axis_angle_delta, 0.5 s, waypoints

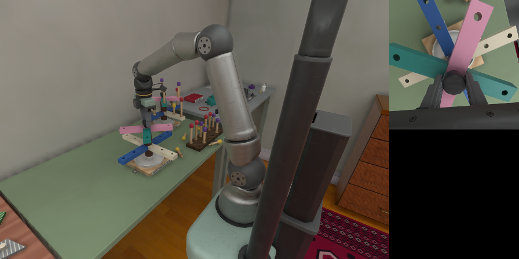R 525 -55 217, 0 0 -100, -94 33 0, 34. Base. Camera -98 526 618, 48 -75 -46, -83 -55 4

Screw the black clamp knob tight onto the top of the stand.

position: 0.0 0.0 -0.1; rotation: 0.00 0.00 -1.00 61.9; gripper: 0.0
base: 0.0 0.0 0.0
